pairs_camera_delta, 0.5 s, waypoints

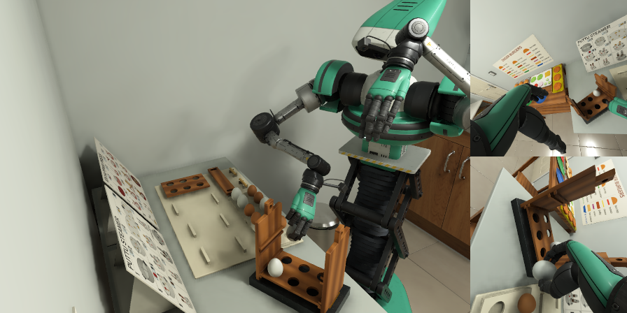R 186 235 1114, -42 78 47, -11 46 -88, 35, tips 15 22 124, 24 73 126, 6 71 125, -10 42 56, -22 42 51. L 330 -71 828, 4 89 45, 66 -36 66, 96, tips 15 12 123, 21 -106 124, 4 -106 125, -13 -107 122, -28 -104 102. Base. Camera 829, -4 -89 -44

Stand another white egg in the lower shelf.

R: position x=-27 y=+46 z=-54 rotation rx=+0.5 ry=-3.1 rz=-1.6 grip=-15 thumb thumb_x=+1 thumb_y=+16 thumb_z=-4 index index_x=-1 index_y=-9 index_z=-2 middle middle_x=+0 middle_y=-8 middle_z=-3 ring ring_x=+0 ring_y=+0 ring_z=+0 little little_x=+0 little_y=+0 little_z=+0 | L: position x=+0 y=+0 z=+1 | base forward=+0 left=+0 turn_left=+0.0
